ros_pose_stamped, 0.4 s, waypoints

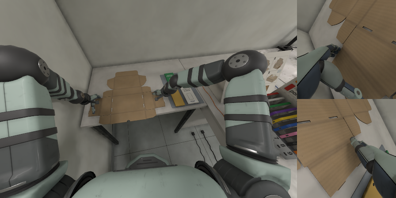R 524 -123 755, -19 -6 -98, 94 28 -20, 26, tips 46 87 62, 22 121 79, 3 132 82, -15 122 81. L 510 316 759, -18 0 -98, -98 -3 18, 81, tips 12 31 89, 18 -110 89, 3 -113 90, -11 -111 87. Base. Head -5 54. Camera 126 -6 1339, 58 -5 -81, -8 -100 0
right_pose: {position: {x: 0.5240, y: -0.1228, z: 0.7547}, orientation: {x: -0.595, y: -0.797, z: 0.081, w: 0.060}}
right_gripper: {position: 0.0265}
right_thumb: {thumb_x: 0.0463, thumb_y: 0.0874, thumb_z: 0.0623}
right_index: {index_x: 0.0224, index_y: 0.1212, index_z: 0.0795}
right_middle: {middle_x: 0.0027, middle_y: 0.1318, middle_z: 0.0819}
right_ring: {ring_x: -0.0146, ring_y: 0.1222, ring_z: 0.0815}
left_pose: {position: {x: 0.5098, y: 0.3160, z: 0.7594}, orientation: {x: 0.714, y: -0.694, z: -0.063, w: 0.062}}
left_gripper: {position: 0.0806}
left_thumb: {thumb_x: 0.0124, thumb_y: 0.0309, thumb_z: 0.0888}
left_index: {index_x: 0.0176, index_y: -0.1104, index_z: 0.0891}
left_middle: {middle_x: 0.0034, middle_y: -0.1126, middle_z: 0.0903}
left_ring: {ring_x: -0.0107, ring_y: -0.1112, ring_z: 0.0875}
base: {forward: 0.0000, left: 0.0000, turn_left: 0.000}
head: {pan: -0.080, tilt: 0.948}

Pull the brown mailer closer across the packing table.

right_pose: {position: {x: 0.4587, y: -0.1395, z: 0.7512}, orientation: {x: -0.603, y: -0.789, z: 0.090, w: 0.068}}
right_gripper: {position: 0.0108}
right_thumb: {thumb_x: 0.0463, thumb_y: 0.0874, thumb_z: 0.0622}
right_index: {index_x: 0.0224, index_y: 0.1202, index_z: 0.0810}
right_middle: {middle_x: 0.0038, middle_y: 0.1221, middle_z: 0.0921}
right_ring: {ring_x: -0.0145, ring_y: 0.1218, ring_z: 0.0819}
left_pose: {position: {x: 0.4531, y: 0.3010, z: 0.7558}, orientation: {x: 0.703, y: -0.704, z: -0.072, w: 0.071}}
left_thumb: {thumb_x: 0.0125, thumb_y: 0.0309, thumb_z: 0.0888}
left_index: {index_x: 0.0177, index_y: -0.1099, index_z: 0.0893}
left_middle: {middle_x: 0.0039, middle_y: -0.1050, middle_z: 0.0943}
left_ring: {ring_x: -0.0106, ring_y: -0.1114, ring_z: 0.0880}
base: {forward: 0.0002, left: 0.0000, turn_left: 0.000}
